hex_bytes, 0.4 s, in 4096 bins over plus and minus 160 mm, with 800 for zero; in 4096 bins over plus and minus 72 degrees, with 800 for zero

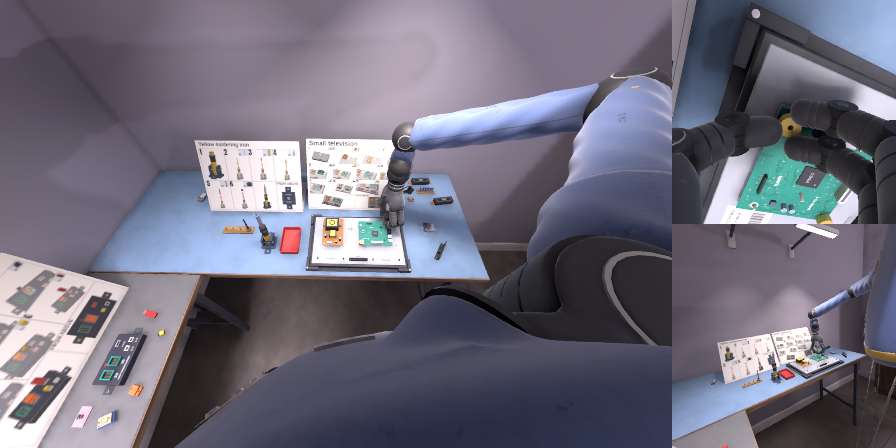R 210 753 551, -1 99 -15, 31 -14 -94, 3, tips 0 -13 158, 15 14 161, -15 11 160. Base. Head -22 54. Camera 1577, 0 81 58, 100 0 0

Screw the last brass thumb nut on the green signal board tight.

8278127FB7FF803C97FFF80081E7E68007EE7FA8007E27EC800800800800800
